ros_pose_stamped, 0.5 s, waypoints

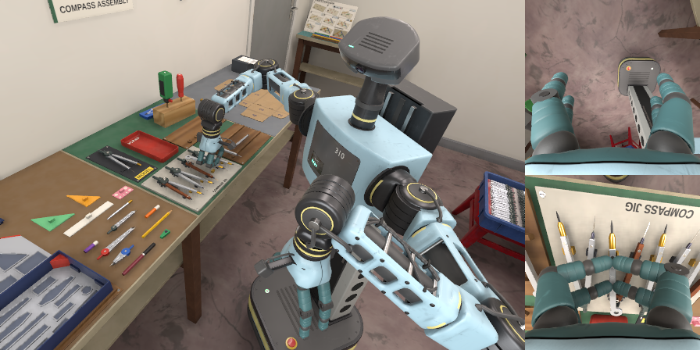R 337 -359 26, 0 0 -100, 69 73 0, 0, tips 19 -7 108, 19 7 108, -19 8 108, -19 -8 108. L 369 290 224, 0 0 -100, 0 -100 0, 112, tips 19 66 131, 19 -66 131, -19 -66 131, -19 66 131. Base. Camera 597 520 731, -37 -69 -62, -91 39 11
right_pose: {position: {x: 0.3374, y: -0.3591, z: 0.0265}, orientation: {x: -0.370, y: -0.929, z: 0.002, w: 0.002}}
right_gripper: {position: 0.0000}
right_thumb: {thumb_x: 0.0186, thumb_y: -0.0072, thumb_z: 0.1081}
right_index: {index_x: 0.0186, index_y: 0.0074, index_z: 0.1075}
right_middle: {middle_x: -0.0186, middle_y: 0.0078, middle_z: 0.1080}
right_ring: {ring_x: -0.0186, ring_y: -0.0078, ring_z: 0.1084}
left_pose: {position: {x: 0.3692, y: 0.2895, z: 0.2242}, orientation: {x: 1.000, y: -0.001, z: 0.002, w: 0.000}}
left_gripper: {position: 0.1117}
left_thumb: {thumb_x: 0.0186, thumb_y: 0.0661, thumb_z: 0.1311}
left_index: {index_x: 0.0186, index_y: -0.0664, index_z: 0.1310}
left_middle: {middle_x: -0.0186, middle_y: -0.0661, middle_z: 0.1310}
left_ring: {ring_x: -0.0186, ring_y: 0.0661, ring_z: 0.1310}
base: {forward: 0.0000, left: 0.0000, turn_left: 0.000}

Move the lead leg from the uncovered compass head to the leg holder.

right_pose: {position: {x: 0.2569, y: -0.4260, z: 0.0355}, orientation: {x: -0.376, y: -0.927, z: 0.001, w: 0.001}}
right_gripper: {position: 0.0003}
right_thumb: {thumb_x: 0.0186, thumb_y: -0.0051, thumb_z: 0.1068}
right_index: {index_x: 0.0186, index_y: 0.0034, index_z: 0.1055}
right_middle: {middle_x: -0.0186, middle_y: 0.0034, middle_z: 0.1052}
right_ring: {ring_x: -0.0186, ring_y: -0.0030, ring_z: 0.1051}
left_pose: {position: {x: 0.3690, y: 0.2894, z: 0.2242}, orientation: {x: 1.000, y: -0.001, z: 0.001, w: -0.004}}
left_index: {index_x: 0.0186, index_y: -0.0661, index_z: 0.1310}
base: {forward: 0.0003, left: 0.0006, turn_left: -0.001}
